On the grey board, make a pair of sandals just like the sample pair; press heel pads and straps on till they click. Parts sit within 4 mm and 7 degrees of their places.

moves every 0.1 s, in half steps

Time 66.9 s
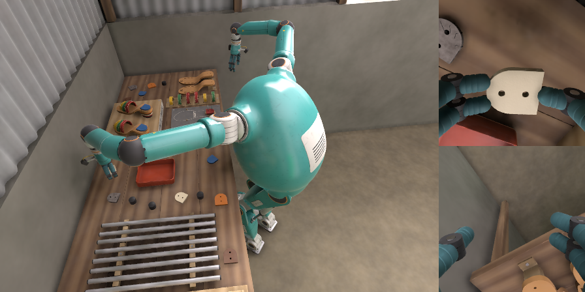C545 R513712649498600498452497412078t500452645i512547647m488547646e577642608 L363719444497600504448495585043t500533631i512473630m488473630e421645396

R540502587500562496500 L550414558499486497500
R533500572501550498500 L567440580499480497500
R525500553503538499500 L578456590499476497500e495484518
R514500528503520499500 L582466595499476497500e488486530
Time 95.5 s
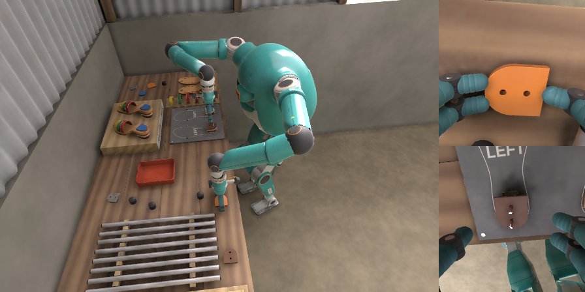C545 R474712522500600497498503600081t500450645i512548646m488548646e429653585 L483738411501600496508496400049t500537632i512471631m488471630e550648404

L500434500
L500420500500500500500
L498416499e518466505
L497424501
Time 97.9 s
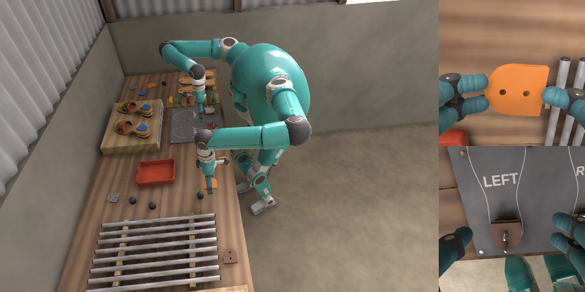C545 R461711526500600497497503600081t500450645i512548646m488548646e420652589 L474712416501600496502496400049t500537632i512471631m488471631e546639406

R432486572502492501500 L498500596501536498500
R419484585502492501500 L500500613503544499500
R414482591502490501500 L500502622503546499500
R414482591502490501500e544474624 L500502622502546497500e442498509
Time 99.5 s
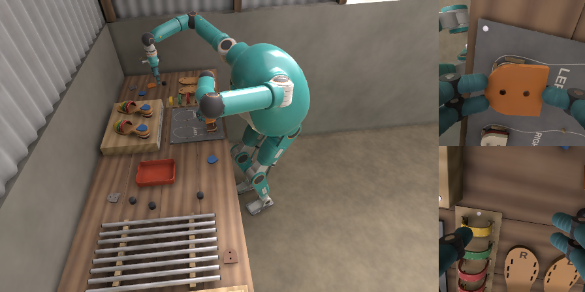C545 R391705609500600500470501595081t500450645i512548646m488548647e452640653 L474715521501600499402501480049t500537632i512471631m488471631e481641445

R434520605502490501500 L501524579503530502500
R435524606502490501500 L501524551503520502500
R438528605501490503500 L501516523
R441534600501490503500
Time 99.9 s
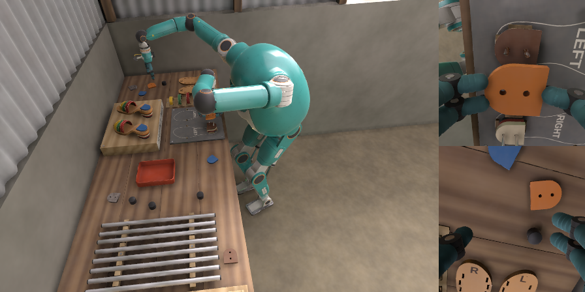C545 R377711632500600500463500593081t500450645i512548646m488548647e450643652 L474719530501600500400501492049t500537632i512471631m488471631e475645457

R450552584502492501500e470528480 L500500500500500500500
R460570562e469532478
R476570535502496501500
R491558511502498501500 L498500499
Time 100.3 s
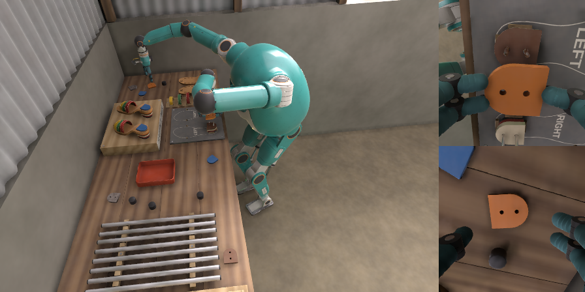C545 R370725644500600500460500591081t500450645i512548646m488548647e444650648 L474719530501600500400501492049t500537632i512471631m488471631e475645457

R497532501
hold
hold
hold
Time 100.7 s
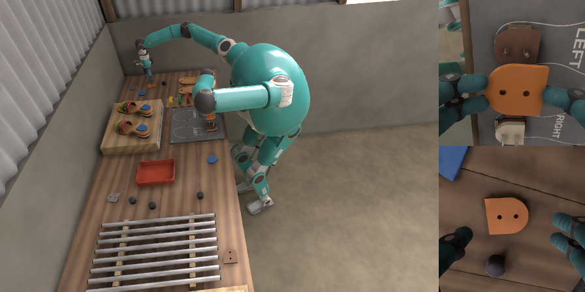C545 R370727644500600501460499592081t500450645i512548646m488548647e443651648 L474719530501600500400501492049t500537632i512471631m488471631e475645457

L503502483
L504504468499502502500
R501500498 L504506465500502504500
L502508471
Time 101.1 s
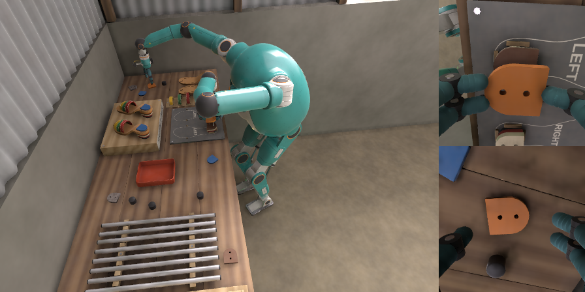C545 R370727644500600501460499592081t500450645i512548646m488548647e443651648 L475720524499600500400499493049t500537632i512471631m488471631e477645452

L503510483
L501512494
L498514499
L500518500
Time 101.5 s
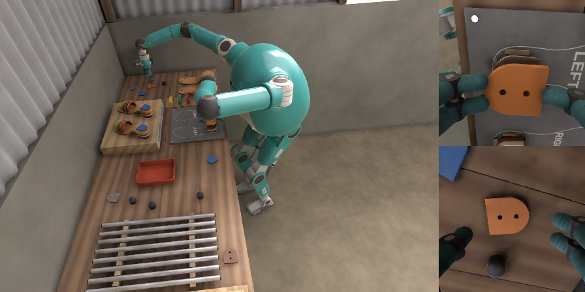C545 R370727644500600501460499592081t500450645i512548646m488548647e443651648 L474723523499600500400499493049t500537632i512471631m488471631e478647450

L502530501
L502538501
L500526500
hold
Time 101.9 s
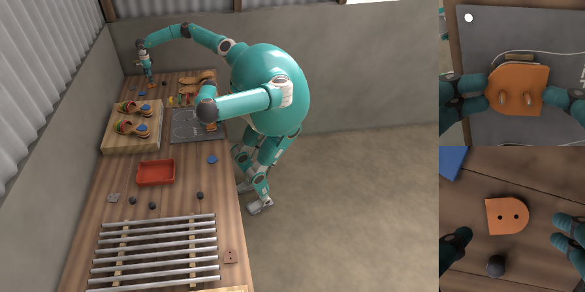C545 R370727644500600501460499592081t500450645i512548646m488548647e443651648 L475728523499600500400499493049t500537632i512471631m488471631e477651450

L500502500
hold
R498504499t500505499i500495500m500496500 Lt500491497i500507498m500506498
R500516496497502498500t500506498i500494499m500495499 L500498500t500497499i500502499m500502499
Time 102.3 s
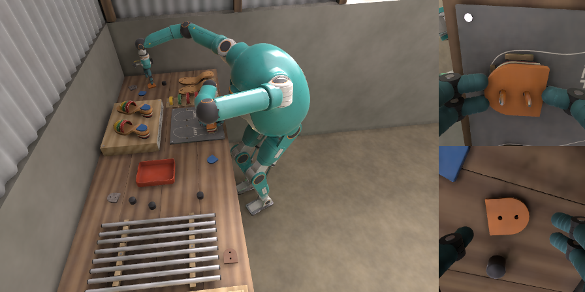C545 R370728644500600500460500592077t500453645i512546646m488547646e443651648 L475729523499600500400499493049t500537632i512471631m488471631e477651450

R500532491494502499500i500494498m500495498 Lt500501501i500499500m500499500
R499546493494502499500t500504497i500494493m500495495 L500496500t500502502i500498500m500498500
R500550496t500505494i500495493m500494493 L500490500t500504505i500497501m500497501
R501542498498500499500t500506492i500496493m500495493 L500464500t500504506i500496503m500496503e505470496
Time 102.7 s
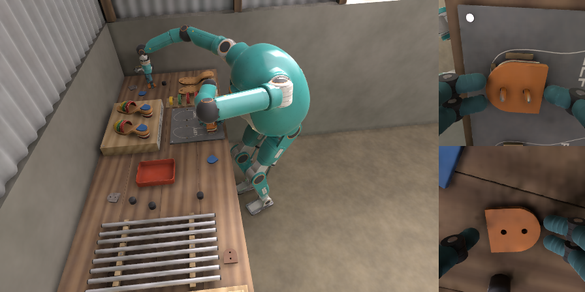C545 R370738643501600497461503592062t500459640i512538640m488539641e441656647 L475727523499600500400499493055t500541636i512468631m488469631e477650450

R501528498i500496493m500495493 L499440493500498500500t500509511i500487516m500486516e511452493
R500518500t500503495i500495493m500496493 L500436463500490500500t500509509i500486515m500486515
R501516498i500495494m500494494 L500448431500482500500t500505506i500490510
R500514496t500501498i500495496m500493496 L499470401501474498500t500500502i500496503m500496503
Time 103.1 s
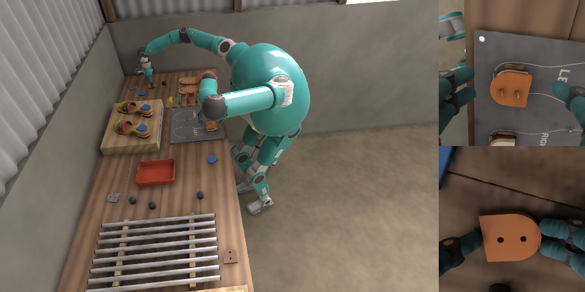C545 R370740642501600496461504592052t500464633i512532632m488533632e441658646 L475714512498600500401498483079t500549646i512454646m488454646e483641442

R500514500t500502498i500496498m500494498 L498490382501468498500
Rt500500503i500501500m500499500 L499500375501464498500
Rt500504504i500499500m500499500 L499500375498464499500e606492411
Rt500509503i500497500m500497500 L502500375498466499500
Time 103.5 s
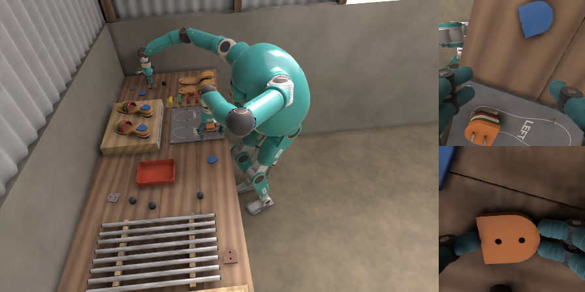C545 R370740642501600495461505592052t500462634i512531631m488532631e441658646 L475713484499600500409499458078t500548646i512453647m488453647e504640420

Rt500511501i500494498m500494498 L504500376498468499500
Rt500510500m500495499 L504502376498468499500
Rt500511495i500492497m500492497 L502500375500466500500
Rm500492498 L504500376500466500500
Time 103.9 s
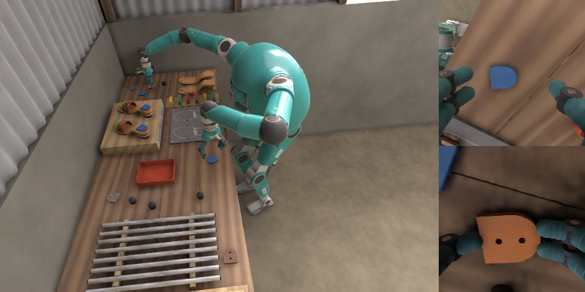C545 R370741642501600495461505592049t500464633i512530630m488531631e440658646 L476714456499600501423500436078t500548646i512453647m488453647e529640408

R497508505i500493498 L506500377498466499500
R500484504 L506500377498468499500
R501456503 L509500374498468499500
R503420495502506501500 L514498374500468500500
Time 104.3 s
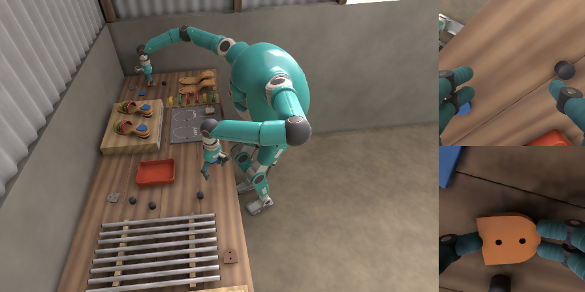C545 R370734642501600496462504592048t500464632i512530630m488531631e441656646 L478714429499600501441500419078t500548646i512453647m488453647e547640406

R508398486500512500500 L517500374500468500500
R518396473501524498500 L517500374498468499500
R528412459503538499500 L516502375498468499500
R540448438504556498500 L514500382498468499500
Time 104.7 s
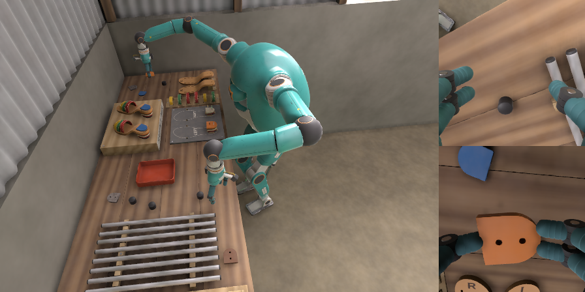C545 R375714635500600498484502599048t500465632i512530630m488531631e447645651 L482714402500600501462501407078t500548646i512453647m488453647e555640406

R548478419504572498500 L518500384498470499500
R553494411503578499500 L521500383498470499500e499500502
R552496412503578499500 L523500379498468499500e488502500
R543498428503564499500 L524498378497468501500e479510497
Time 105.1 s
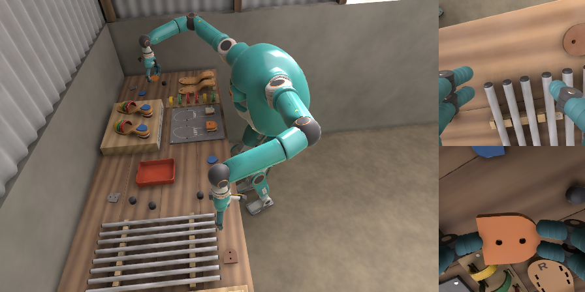C545 R386712616500600501538499592048t500465632i512530630m488531631e451642653 L486713376500600502485501401078t500548646i512453647m488453647e554641406

R530496451500546500500 L526502377498468499500e465514496
R518500473500528500500 L525522388498472499500
L519544405498476499500
R501502498 L511556440498484499500
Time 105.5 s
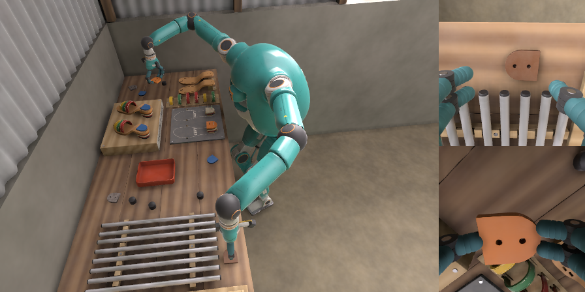C545 R389712612500600501554499584048t500465632i512530630m488531631e451641653 L491720353500600502505502400078t500548646i512453647m488453647e544647405

L504554472497492501500
L502536492
R500500500498500499500 L501514498
hold
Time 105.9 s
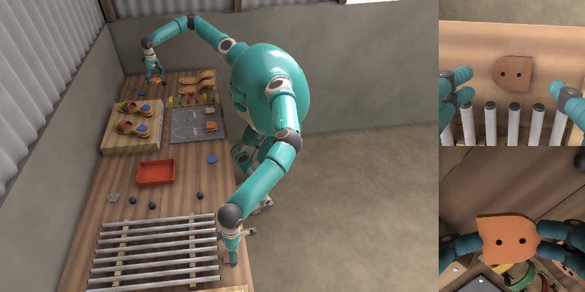C545 R389712611500600500553499585048t500465632i512530630m488531631e451641653 L492726351499600501507501400078t500548646i512453647m488453647e541651404

hold
L496518500497500498500t500498500i500502500m500502500
L494534499492502498500t500495497i500505498m500505498
L494548499493502501500
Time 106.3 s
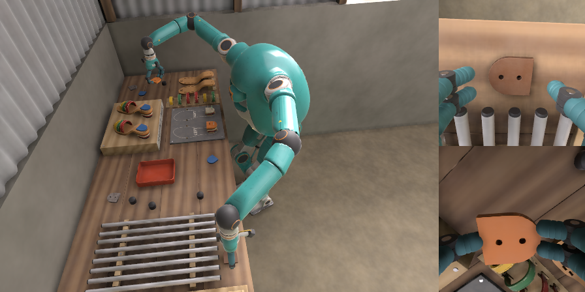C545 R389712611501600500553499585048t500465632i512530630m488531631e451641653 L491731351500600497506497400071t500544645i512456646m488456646e541652404

L496550500496500500500t500496496i500505495m500505495
L497544501t500496493i500505493m500505493
L500530500t500495492i500504493m500504493
L501528498i500506494m500505494
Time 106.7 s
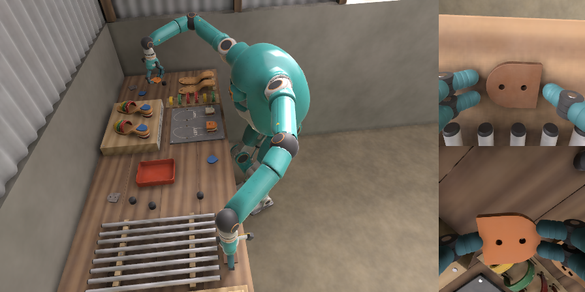C545 R389712612500600500553500585048t500465632i512530630m488531631e451641653 L490737352500600497506497400061t500538637i512460638m488461637e539656404

R499500497 L501526494t500497496i500507493m500506493
L501524494i500508494m500507494
L500522496t500499499i500507496m500507496
L502520501t500499498i500506498m500506498
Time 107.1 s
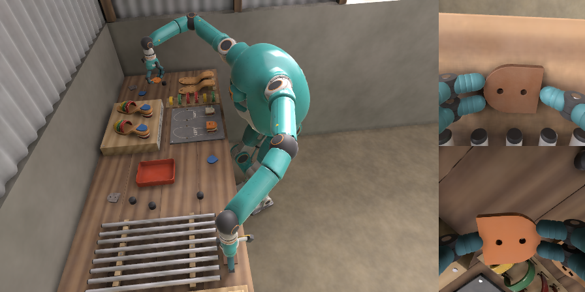C545 R389712612501600500553499585048t500465632i512530630m488531631e451642653 L490739350500600495507495400050t500535632i512468631m488468630e539657404

Lt500498498m500505500
Lt500496498i500505500m500505500
Lt500499503i500499501m500504501
Lt500497502i500500501m500500501
Lt500494500i500503500m500502500
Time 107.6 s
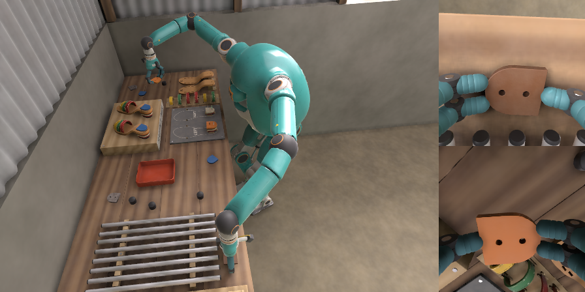C545 R389712612501600500553499585048t500465632i512530630m488531631e451641653 L490739351500600496507496400047t500535631i512470630m488471630e539657404

Lt500491499i500506499m500505499
L502508501t500490499
L502488501t500490498i500507499m500506499
L502464501
L498434499i500508498m500507498
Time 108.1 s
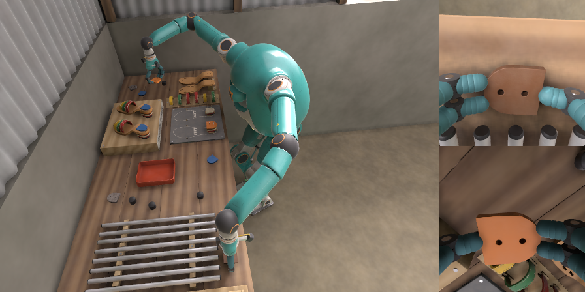C545 R389712611501600500553499585048t500465632i512530630m488531631e451642653 L491736351501600496506496400046t500534631i512470630m488471630e540655404

L499418502
L500416500500500500500
L500422500
L498436499
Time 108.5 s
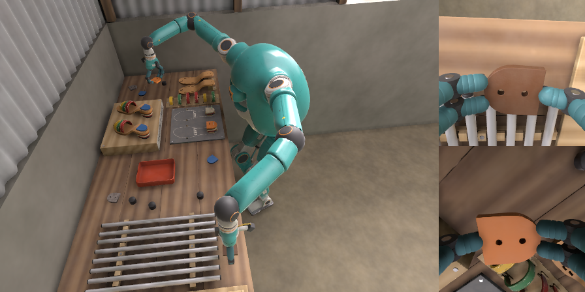C545 R389712612500600500553499585048t500465632i512530630m488531631e451641653 L490718351500600496506496400046t500534631i512471630m488471630e543648405

L500454500
L500476500
L500492500
hold
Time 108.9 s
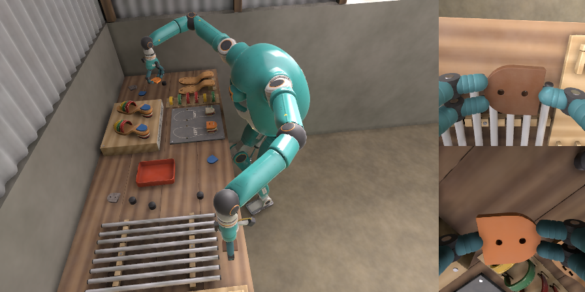C545 R389712611501600500553499585048t500465632i512530630m488531631e451641653 L491712351501600496506496400046t500534631i512471630m488471630e544646405

hold
B499501497
B497505489
B493511477
B489517465
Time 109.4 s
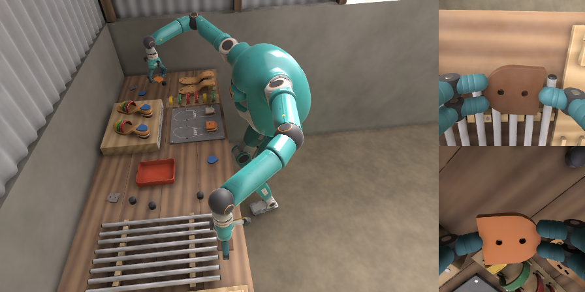C545 R393712616501600500556499583048t500465632i512530630m488531631e457641654 L486712351501600496503496400046t500534631i512471630m488471630e541646404

B486523455
B484527446
B482531438
B480534431
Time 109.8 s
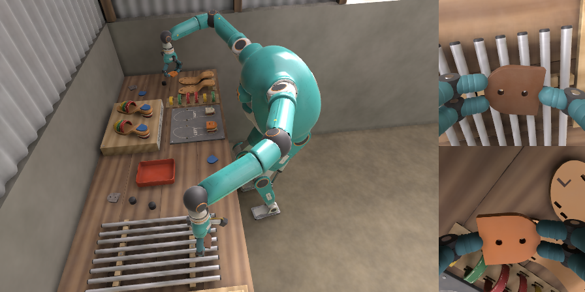C545 R417712631501600500569499573048t500465632i512530630m488531631e486641659 L466712355500600496487496401046t500534631i512471630m488471630e529646398

B479535428
B479536426
B479537426
B480536428
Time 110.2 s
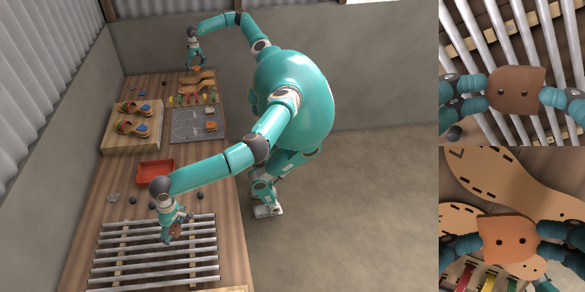C545 R454712646501600500583500555048t500465632i512530630m488531631e527641658 L440712366499600496465496406046t500534631i512471630m488471630e511646394

B481534432
B482531437
B484527445
B487522453
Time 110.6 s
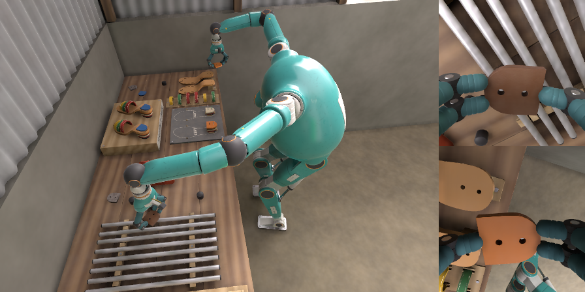C545 R487712651500600500592500538048t500465632i512530630m488531631e562641649 L420712379498600497448496415046t500534631i512471630m488471630e494646393

B490517464
R499502502501500498500 B492512476
R499502502 B496506488
hold
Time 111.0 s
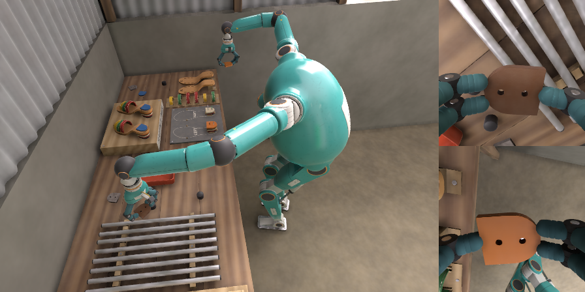C545 R501712651501600501595499531048t500465632i512530630m488531631e575642644 L412712386498600497441496419046t500534631i512471630m488471630e488646394

hold
hold
hold
hold
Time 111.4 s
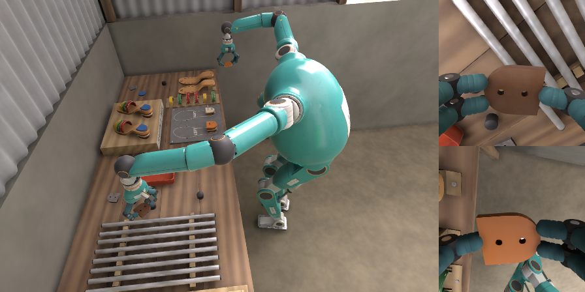C545 R501712652501600500595499531048t500465632i512530630m488531631e575642644 L412712387498600497441496419046t500534631i512471630m488471630e488646394

hold
hold
L510500531500504500500
L521500565500508500500
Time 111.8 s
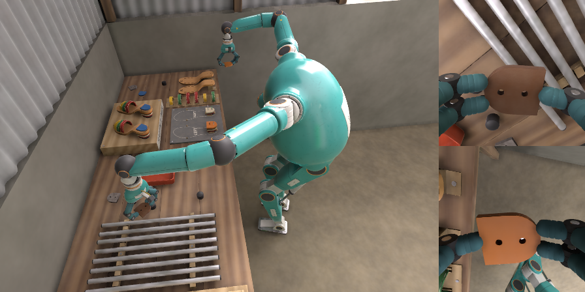C545 R501712652501600500595499531048t500465632i512530630m488531631e575642644 L413712389498600497440496420046t500534631i512471630m488471630e489645393

L530500593500512500500
L535502612501516498500
L538502618501516498500
L539502621501516498500
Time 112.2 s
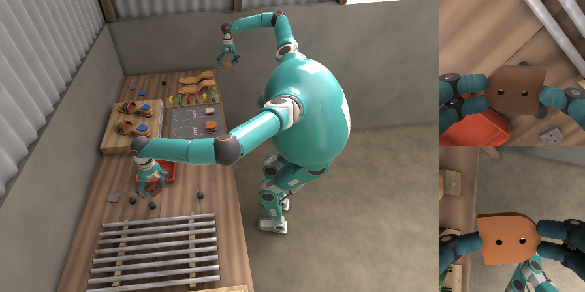C545 R501712652501600500595499531048t500465632i512530630m488531631e575642644 L420712412498600496432496427046t500534631i512471630m488471630e492643391

L539500621502516497500
L539500621502518497500e478492522
L537502620503518499500
L537502620503516499500
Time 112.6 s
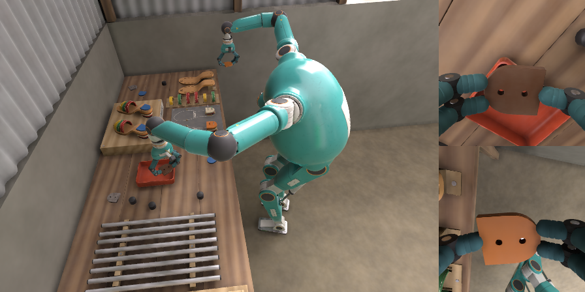C545 R501712652501600500595499531048t500465632i512530630m488531631e575641644 L429712438498600497423497436046t500534631i512471630m488471630e488641395

L539502621502516497500
L537500620501516498500
L538502618501516498500e455502555
L537502620501516498500e455498564
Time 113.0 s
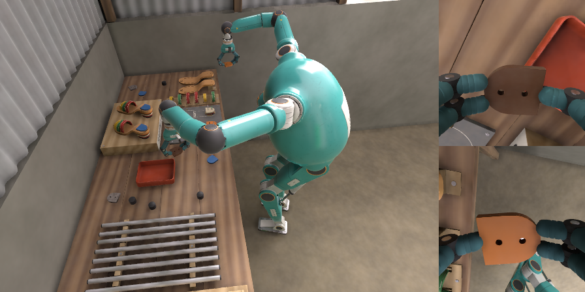C545 R501712652501600500595499531048t500465632i512530630m488531631e575641644 L437713465499600498416498446046t500534631i512471630m488471630e479642405

L537500620501518498500e455502571
L539502621501518498500e457506577
L537500620503516499500e461500586
L538500618503516499500
